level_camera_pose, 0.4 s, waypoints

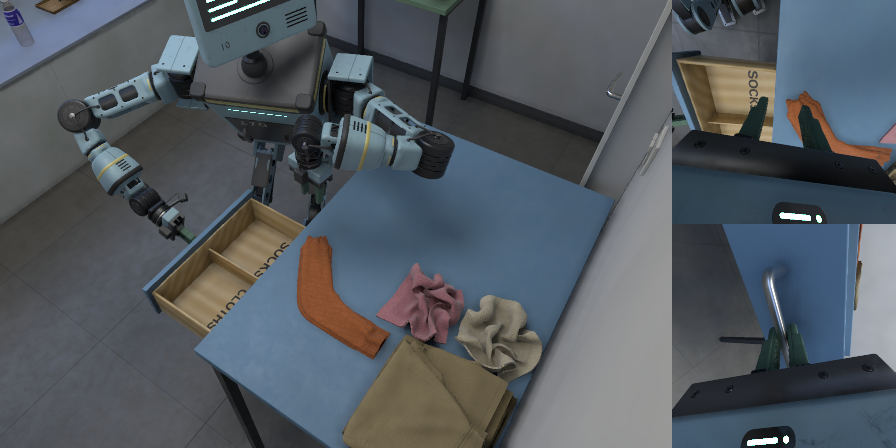R -455 1260 961, 77 38 -51, 31 -92 -22, 12. L -90 1032 950, 0 100 -1, 74 0 -67, 42. Base. Camera 1962, -2 77 63, 100 3 0
R386815490577538449531408478012 L477758488500600499574500433042 B500500500

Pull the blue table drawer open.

R383815492577539449531408477000
